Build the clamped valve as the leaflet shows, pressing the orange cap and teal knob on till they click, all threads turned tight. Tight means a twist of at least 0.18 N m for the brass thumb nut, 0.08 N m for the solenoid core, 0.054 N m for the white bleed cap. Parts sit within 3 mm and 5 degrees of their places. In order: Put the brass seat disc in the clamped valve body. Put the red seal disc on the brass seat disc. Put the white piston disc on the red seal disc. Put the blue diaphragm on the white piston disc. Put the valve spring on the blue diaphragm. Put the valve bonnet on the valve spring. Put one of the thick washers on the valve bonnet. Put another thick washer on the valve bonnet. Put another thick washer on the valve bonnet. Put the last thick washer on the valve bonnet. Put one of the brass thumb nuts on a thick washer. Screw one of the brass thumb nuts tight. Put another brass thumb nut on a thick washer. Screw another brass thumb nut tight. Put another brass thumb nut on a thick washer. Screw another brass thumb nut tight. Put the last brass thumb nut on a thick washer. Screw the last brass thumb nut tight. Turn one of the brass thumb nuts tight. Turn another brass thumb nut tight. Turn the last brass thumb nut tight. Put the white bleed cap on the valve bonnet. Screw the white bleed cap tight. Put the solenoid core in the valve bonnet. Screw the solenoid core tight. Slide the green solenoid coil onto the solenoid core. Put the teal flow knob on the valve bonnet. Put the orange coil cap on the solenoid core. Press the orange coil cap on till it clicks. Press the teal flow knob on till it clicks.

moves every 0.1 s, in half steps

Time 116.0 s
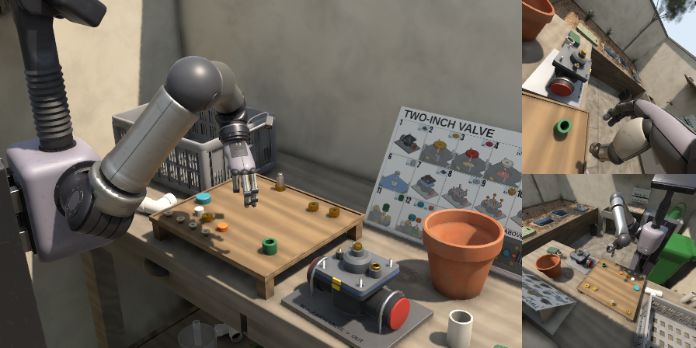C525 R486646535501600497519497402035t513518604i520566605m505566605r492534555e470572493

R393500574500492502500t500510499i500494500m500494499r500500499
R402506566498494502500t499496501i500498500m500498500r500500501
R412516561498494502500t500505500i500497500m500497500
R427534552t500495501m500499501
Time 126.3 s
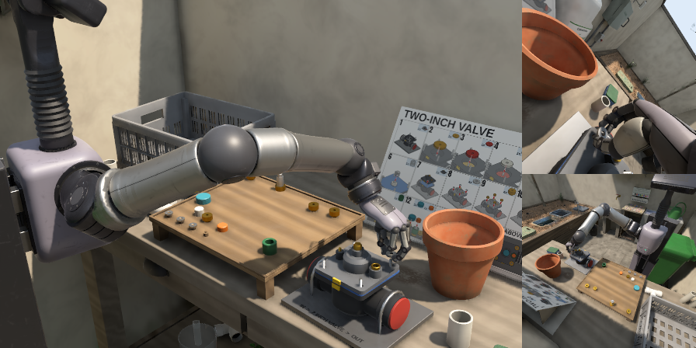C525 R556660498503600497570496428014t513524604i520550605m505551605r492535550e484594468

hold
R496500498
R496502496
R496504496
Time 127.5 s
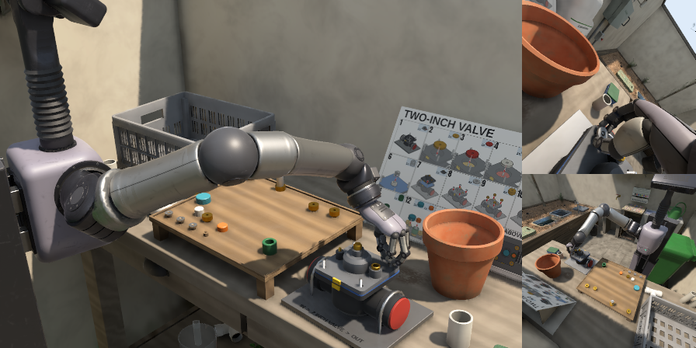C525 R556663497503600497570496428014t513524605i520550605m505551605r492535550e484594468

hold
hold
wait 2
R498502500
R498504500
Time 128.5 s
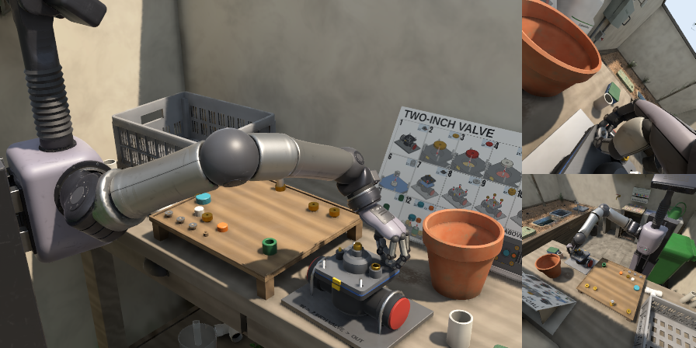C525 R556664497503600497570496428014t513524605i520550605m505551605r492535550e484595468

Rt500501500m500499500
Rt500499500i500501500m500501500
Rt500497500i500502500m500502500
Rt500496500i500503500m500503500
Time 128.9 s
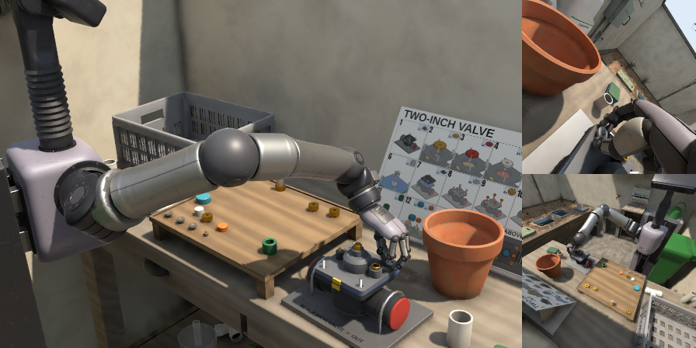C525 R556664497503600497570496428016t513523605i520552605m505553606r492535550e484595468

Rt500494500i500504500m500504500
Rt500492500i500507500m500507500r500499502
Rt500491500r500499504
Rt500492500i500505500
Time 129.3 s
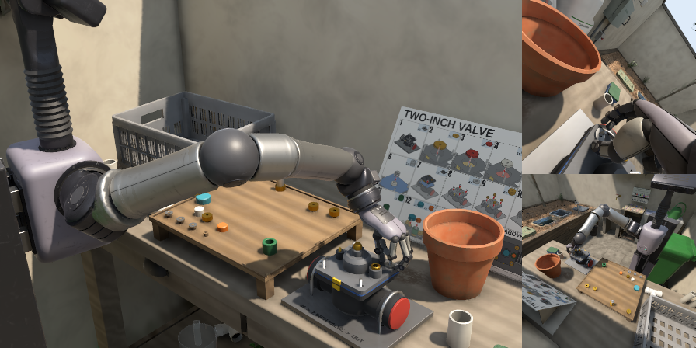C525 R556664497503600497570496428029t513518604i520559605m505559606r492534553e484595468

Rr500500503
R498500502t499495500
R498492502
R496484502
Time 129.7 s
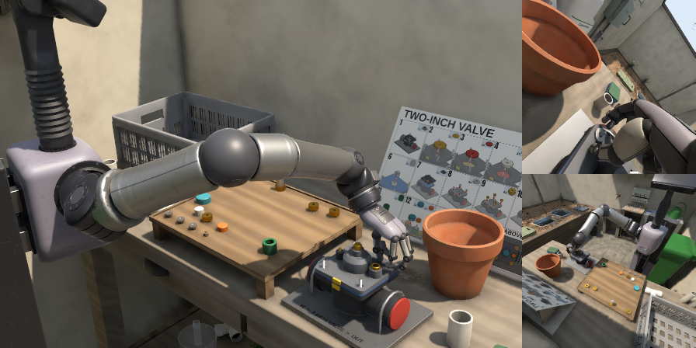C525 R556664497503600497570496428034t512513604i520561605m505560606r492534555e484595468

R498470502t500499501
R498458502t500504501
R498442502t500505500
R494430504t500505500
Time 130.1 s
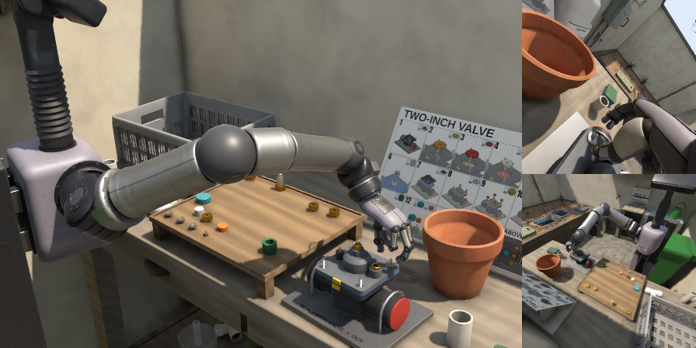C525 R556658497503600497570496428032t512516605i520561605m505560606r492534555e483593467

R475418517500502500500
R450418531500506500500
R419436549500512500500
R396460562498516500500
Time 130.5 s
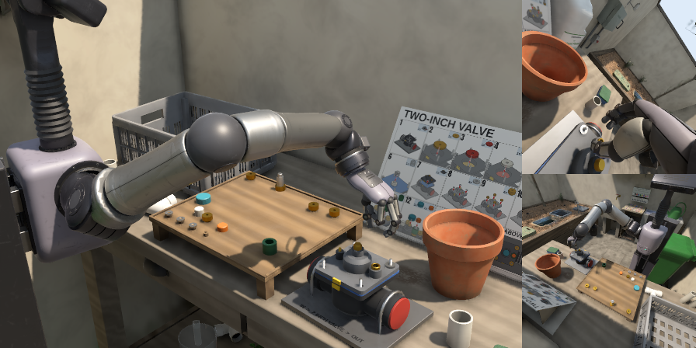C525 R548647502503600498567496426030t513518605i520561605m505560606r492534555e480588467

R384482571498518500500
R377492577498518500500
R375496577500518500500
R373498577500518502500
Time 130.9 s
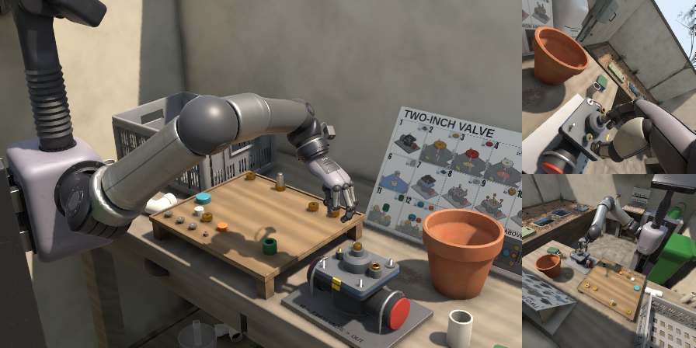C525 R530645513503600497560495420030t513518605i520561605m505560606r492534555e477582471

R373500577500518502500
R373500577500520502500
R375500579500520502500
R375500579500520502500
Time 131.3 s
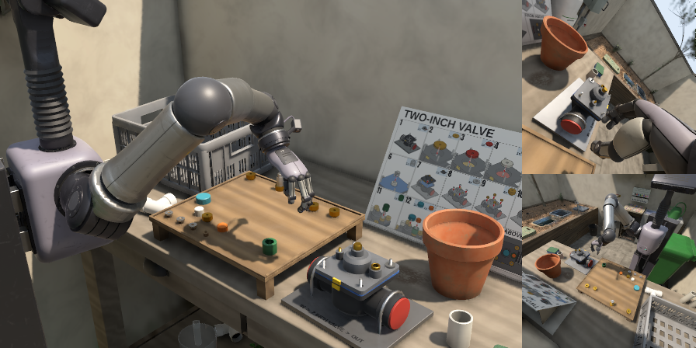C525 R511645525503600497551496414030t513518605i520561605m505560606r492534555e474577478

R375500579500518502500
R373500579500518502500
R373500579500518502500
R373500579500518500500
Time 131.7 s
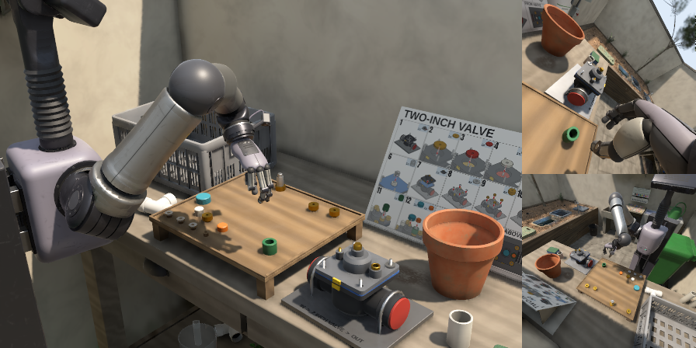C525 R492645537502600496543496410030t513518605i520561605m505560606r492534555e471573490

R375500577500518500500
R375500577500518500500
R381500573502518502500
R386500571502518502500
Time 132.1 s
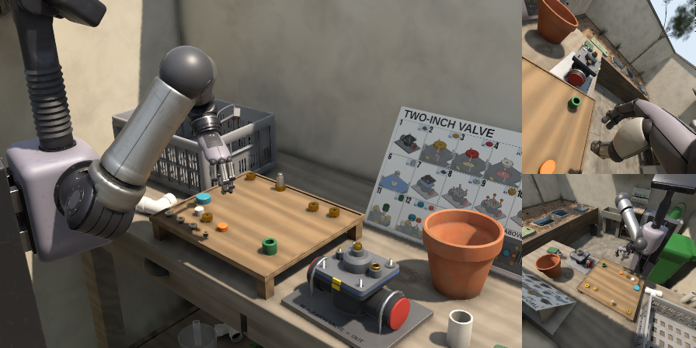C525 R473645548502600496534496406030t513518605i520561605m505560606r492534555e466571504

R394506566502516502500
R404514560500514502500
R421532549500512502500
R438548538500510502500
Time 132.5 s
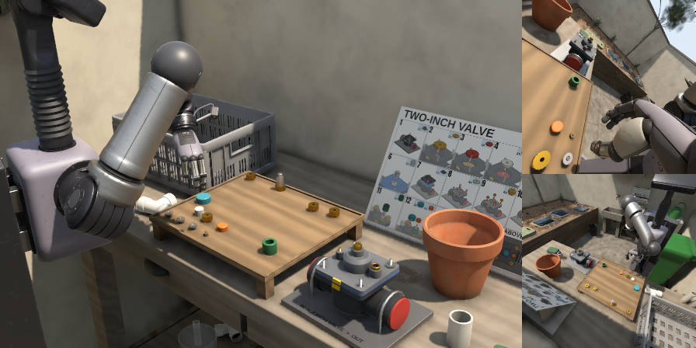C525 R458648557501600496527496404030t513518605i520561605m505560606r492534555e461572515

R458560526e487520551
R475564515
R490562505
R496556502
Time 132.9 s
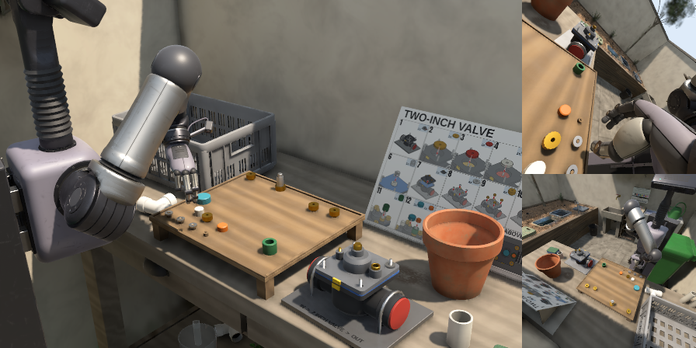C525 R454658559501600496525496403030t513518605i520561605m505560606r492534555e459575523

R498548500
R498540500
R498530500
R498522500
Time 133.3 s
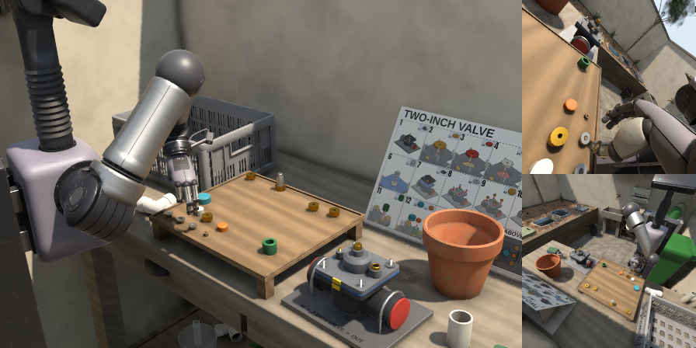C525 R454664559501600496525496403030t513518605i520561605m505560606r492534555e460578526

R500512500
hold
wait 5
R500500498
hold
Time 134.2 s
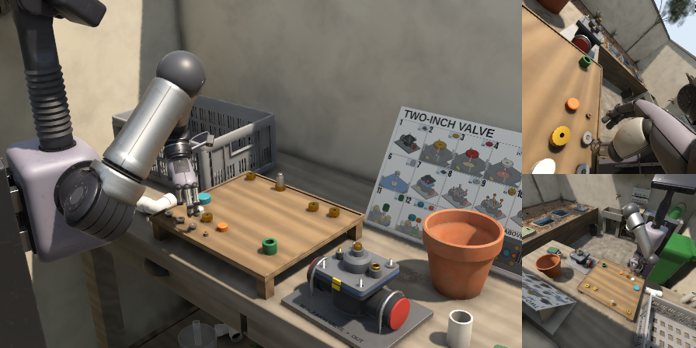C525 R454665559501600496525496403030t513518605i520561605m505560606r492534555e460578527

hold
hold
hold
R498510500
R500522502500500498500
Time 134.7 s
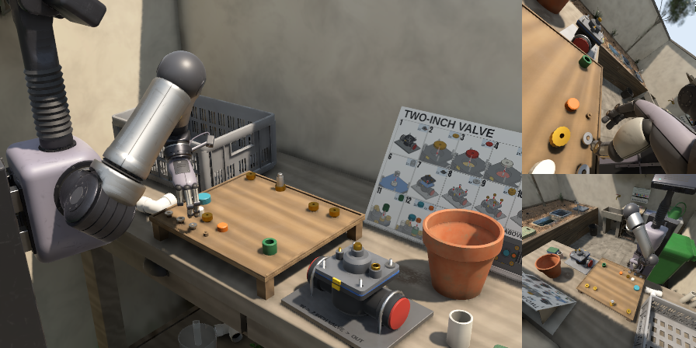C525 R454666559501600496525496403030t513518605i520561605m505560606r492534555e461578527

R500532502
R500536502
R500534500
R498530500
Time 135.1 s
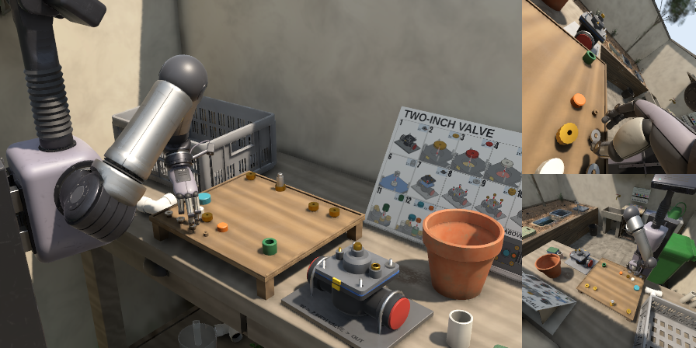C525 R455671559501600496525496403030t513518605i520561605m505560606r492534555e461581529

R500524500
R500520500
R500516500
R498512500
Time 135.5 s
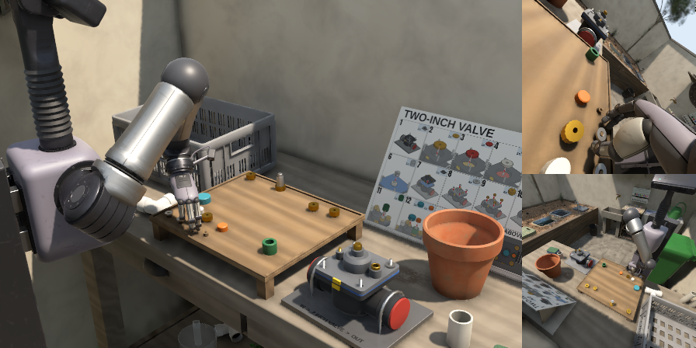C525 R455675559501600496525496403030t513518605i520561605m505560606r492534555e461583531

hold
hold
hold
R500500500t500505500i500495500m500495500
Rm500494500
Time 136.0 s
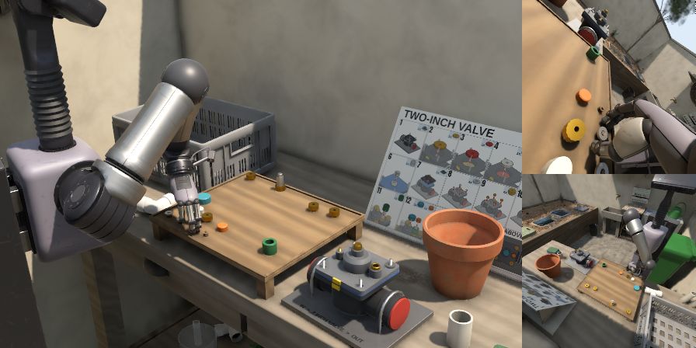C525 R455675559501600496525496403028t513519605i520560605m505559606r492534555e461583531

Rt500505500i500494500m500494500
Rt500505500i500494500m500494500
Rt500505500i500494500m500494500
Rt500505500i500494500m500494500
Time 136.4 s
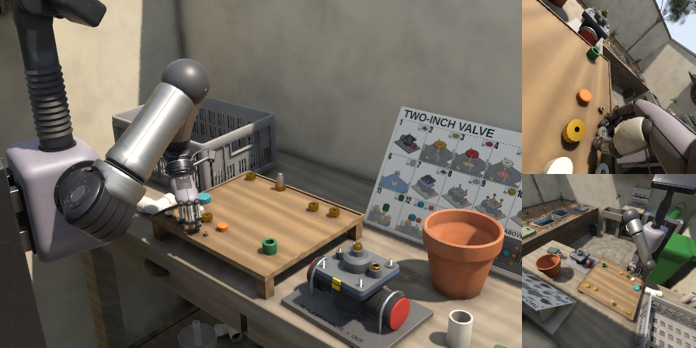C525 R455675559501600496525496403015t513524605i520552606m505553606r492534555e461583531

Rt500500499i500494500m500499499
Rt500505498i500498499m500497498
Rt500509498i499498499m500496498r500500499
Rt501508499i499500499r500500497
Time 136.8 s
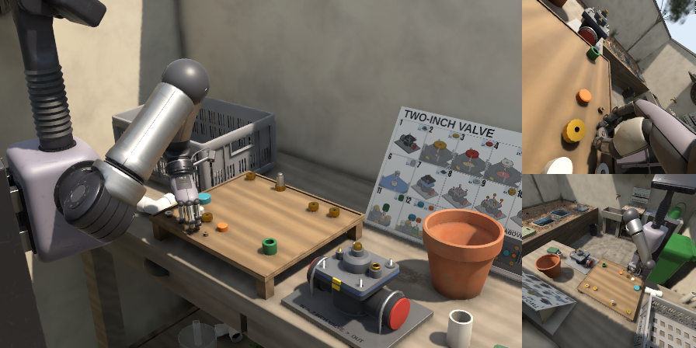C525 R455675559501600496525496403014t513524605i520550606m506552606r492534555e461583531

hold
Ri500498499
Rt500506498r500501498
hold
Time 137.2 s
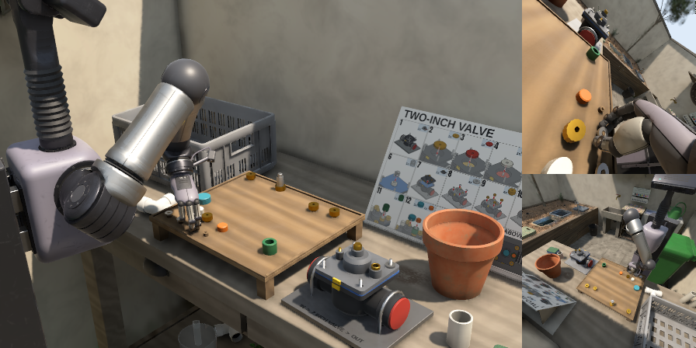C525 R455675559501600496525496403013t513525605i520550605m506552606r492534552e461583531

hold
R498494500
R498486500
R498478500
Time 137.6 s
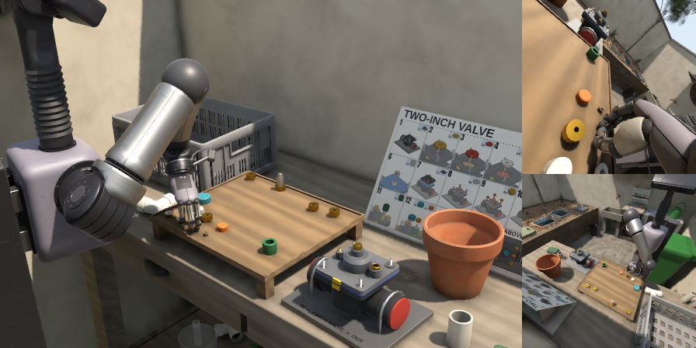C525 R455675559501600496525496403013t513525605i520550605m506552606r492535551e461583531

R498470500
R500460500
R500448500
R500432500e488466469
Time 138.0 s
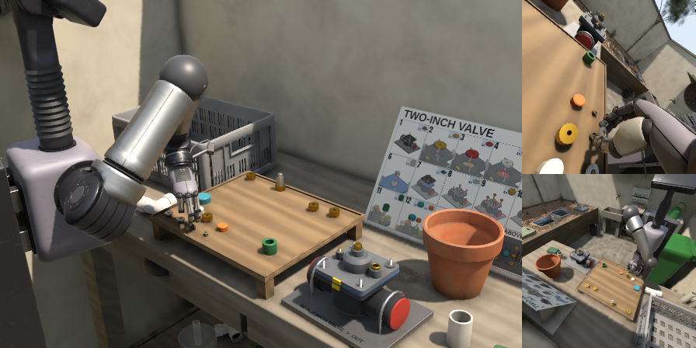C525 R455669559501600496525496403013t513525605i520550605m506552606r492535551e461580528

R500414498
R509394489
R524384475
R553400451500498500500
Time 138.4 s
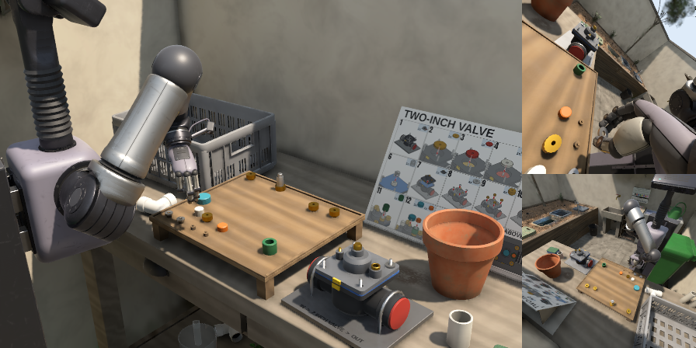C525 R456655558501600496525496403013t513525605i520550605m506552606r492535551e460574521

R581430427500496500500
R600462410500494500500
R608484400498494500500
R612494399498494500500
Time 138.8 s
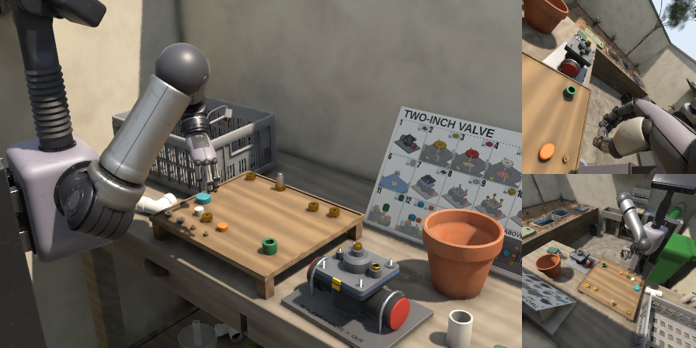C525 R470646546501600497527497404013t513525605i520550605m506552606r492535551e465570504

R612498399498494500500
R612500399500494500500t500507498m499495498
R612500397500494500500e520518395
R612500397500494498500r500500499
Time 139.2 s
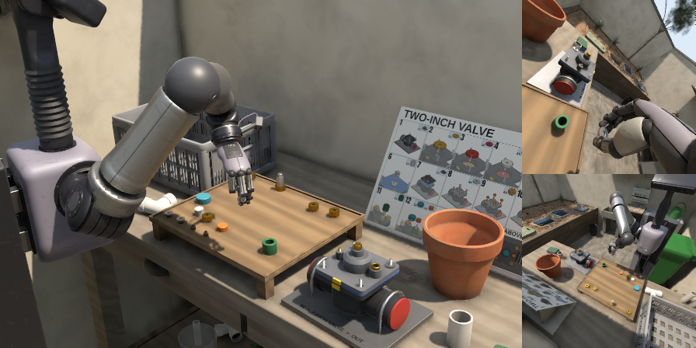C525 R488646531501600497530497405013t513525604i520550605m505552606r492535551e470573487

R610500398498492498500
R606500404
R602500408498494498500
R595500416
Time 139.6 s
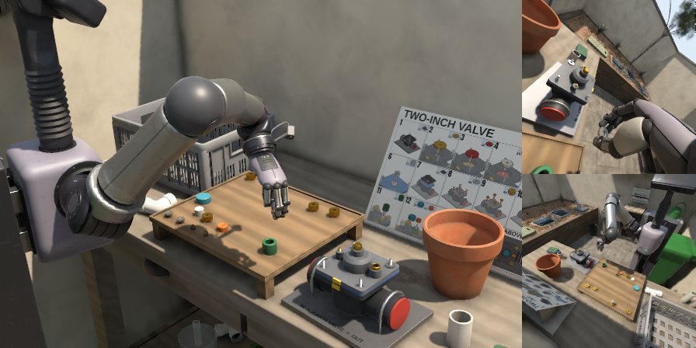C525 R505646515501600497533497406013t513525604i520550605m505552606r492535550e472577473

R589500421500496498500
R580506429500494498500
R572514436
R557530447
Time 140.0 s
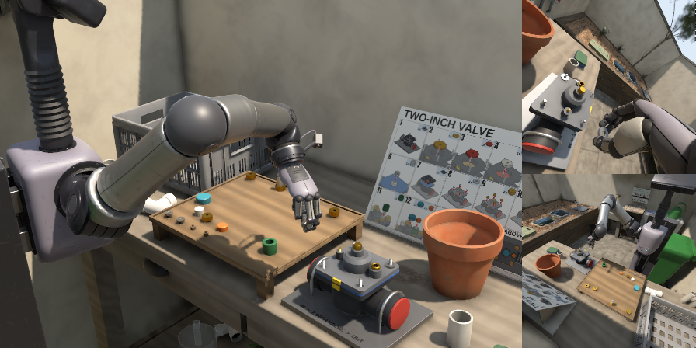C525 R518647504501600497536497407013t513525604i520550605m505552606r492535550e473581465

R542542462498498500500
R525550477
R513552491
R504548496
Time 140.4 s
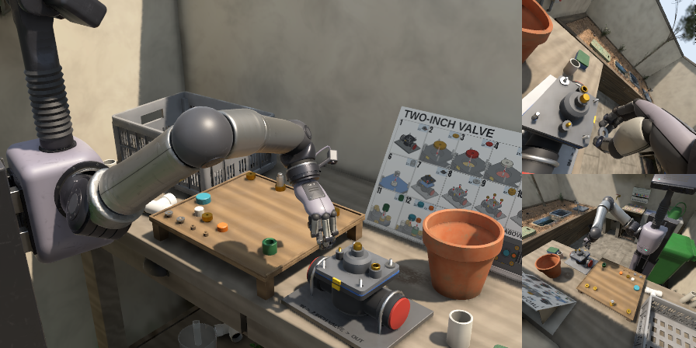C525 R524654499501600497536497407013t513525604i520550605m505552606r492535550e475585463

R500540500t499506499
R498532500
R498522502
hold
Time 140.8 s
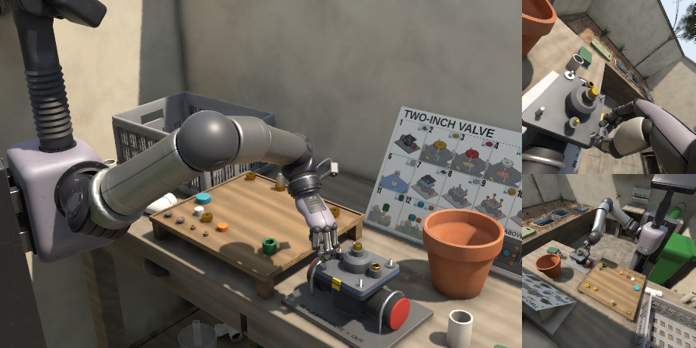C525 R524660499501600497537496407013t512525605i520550605m505552606r492535550e477586464

R498506502
hold
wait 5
R498496502
hold
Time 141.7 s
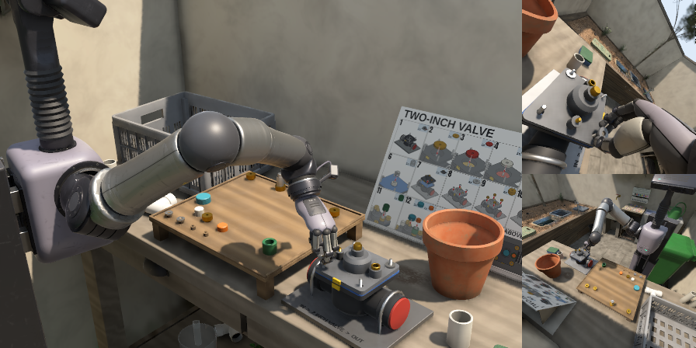C525 R524661499501600497537496407013t512525605i520550605m505552606r492535550e477587464

hold
R500500504
R500502504
R500506504
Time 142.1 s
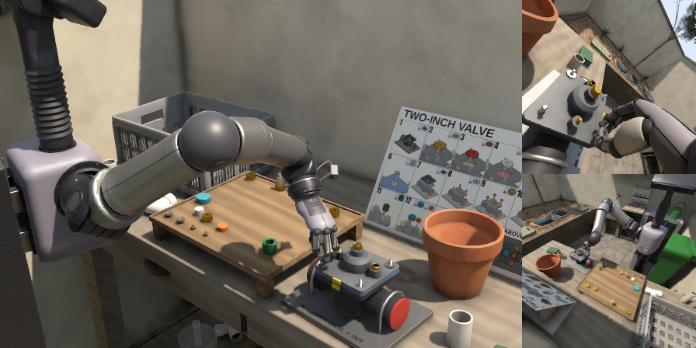C525 R524661499501600497537496407013t512525605i520550605m505552606r492535550e477587465

R500506502
R500506502
R498506502
R498506502
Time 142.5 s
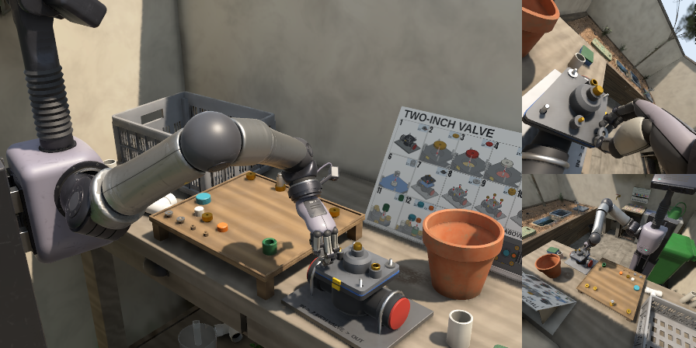C525 R524662499501600497536496407013t512525605i520550605m505552606r492535550e478587465

R498506502
hold
hold
hold
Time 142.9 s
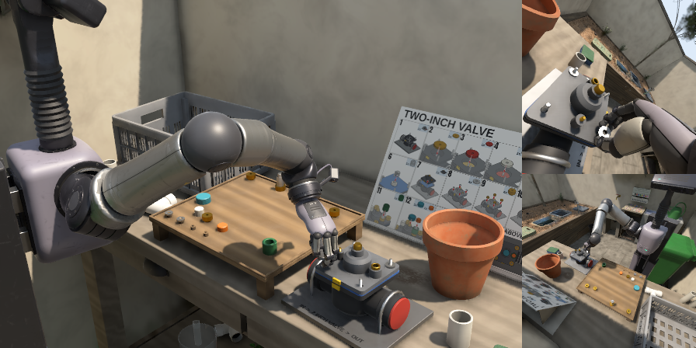C525 R524663499501600497537496407010t512526604i520550605m505549605r492535550e478587465

Rt501506499
Rt502504499i499497499
Rr500500501
Rt501502499
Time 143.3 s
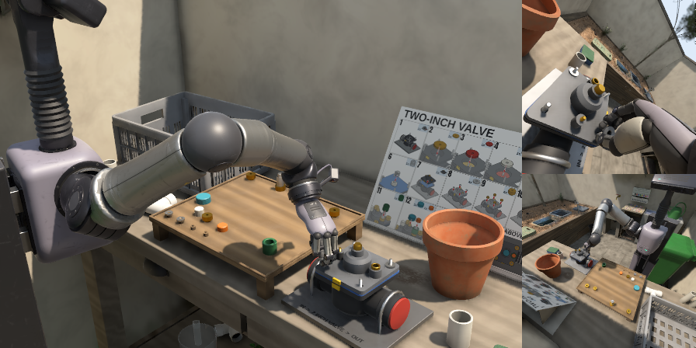C525 R524663499501600497537496407004t513530604i519548604m505547604r492535550e478587465

hold
Rt499502501i501498501m501497501r500499505
Rt499501501
Rt499493501i500507501m500508501
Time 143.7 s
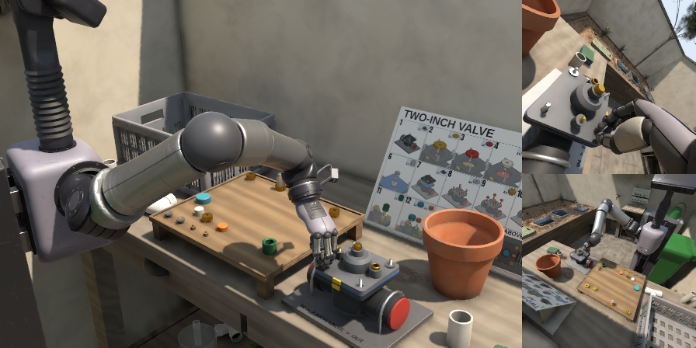C525 R524663499501600497537496407002t513531604i520546605m506546605r492534555e478587465

Rt500487500i500514500m500517499
R498500502t500487500m499518499
Rt500492500m500509500
Rm500501501
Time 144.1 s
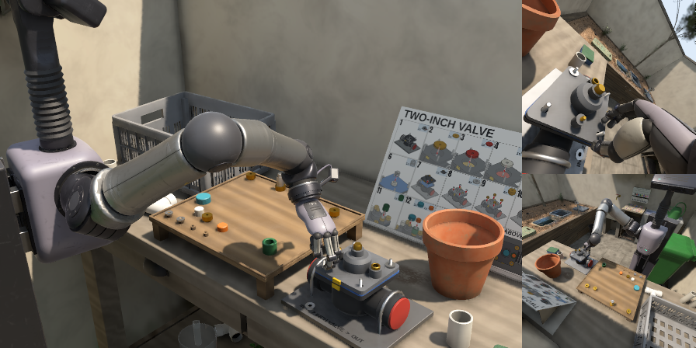C525 R524663499501600497537496407029t513519604i520560605m505563605r492534555e478587465

hold
R498498500
R498490500
R498482500
R498470502
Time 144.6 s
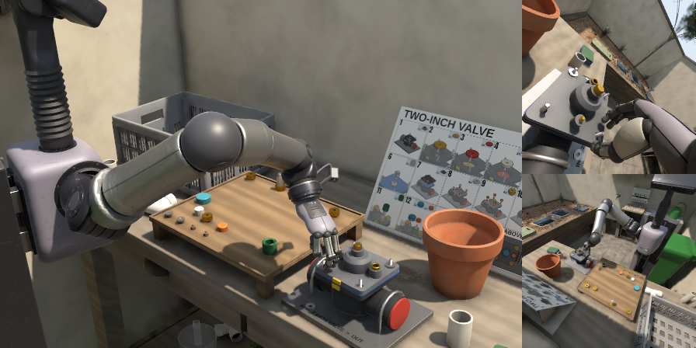C525 R524662499501600497537496407030t513518604i520561605m505561606r492534555e478587465

R498462502
R498462502
R498466502
hold
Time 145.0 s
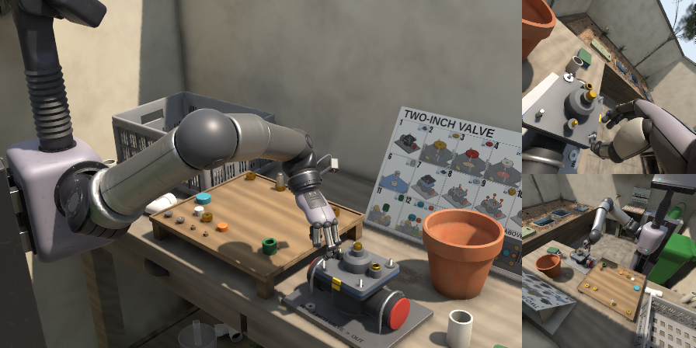C525 R524657499501600497537496407030t513518604i520561605m505561606r492534555e476585464

hold
hold
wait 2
R498498500t500499500i500502500m500499499
Rt500493501i499508501m499492495
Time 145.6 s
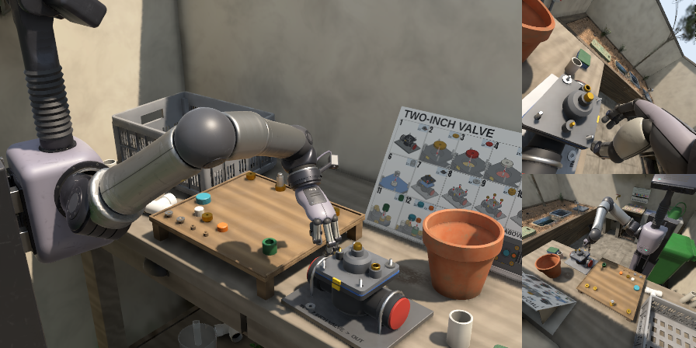C525 R524655499501600497537496407030t513518604i520561605m505561605r492534555e476585464

Rt500483501i496518501m499479480
Rt500476499i496524499m499479468
Rt500478498i495520498m501485466
Ri495511498m501495479
